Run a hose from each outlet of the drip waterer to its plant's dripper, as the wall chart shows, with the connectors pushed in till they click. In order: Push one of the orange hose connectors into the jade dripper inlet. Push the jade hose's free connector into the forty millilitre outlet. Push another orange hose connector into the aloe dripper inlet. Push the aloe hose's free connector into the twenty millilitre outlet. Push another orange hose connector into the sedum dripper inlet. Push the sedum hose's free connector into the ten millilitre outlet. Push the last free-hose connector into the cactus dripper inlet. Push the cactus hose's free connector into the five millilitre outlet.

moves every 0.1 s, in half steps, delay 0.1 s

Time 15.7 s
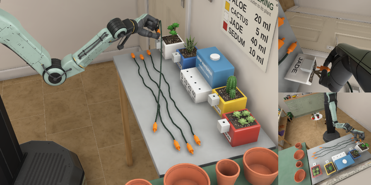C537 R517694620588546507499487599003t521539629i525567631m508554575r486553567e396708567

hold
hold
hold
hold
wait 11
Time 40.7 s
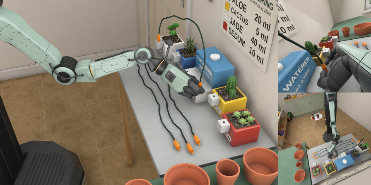C537 R552709528579558518523499403013t523533628i523579630m508552589r487548579e414697551

hold
R494494499m500501501
R484488498
R467480498500498500500
R452470501498494501500
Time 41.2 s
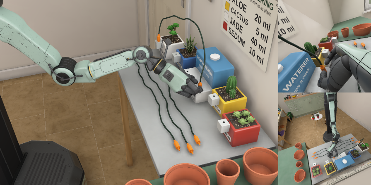C537 R549706527579558518523499403014t522533629i523579630m508553590r487548579e411699551

R433462508497490502500
R418458518495486503500
R409460529493478504500
R406460543492470506500
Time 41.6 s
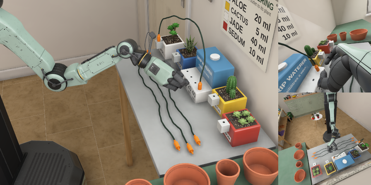C537 R534698530576560523531496405014t522533629i523579630m508553590r487548579e403705551

R413470561488462508500
R427484578487454509500
R442498594483446511500
R453506606482440512500
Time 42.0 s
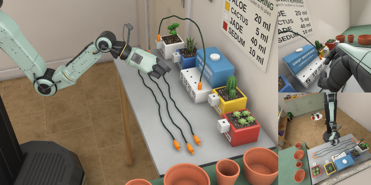C537 R515693546563567538558490419014t522533629i523579630m508553590r487548579e391711552

R456512611482438512500
R457512613482438512500
R455514612484440513500
R450518615484442513500
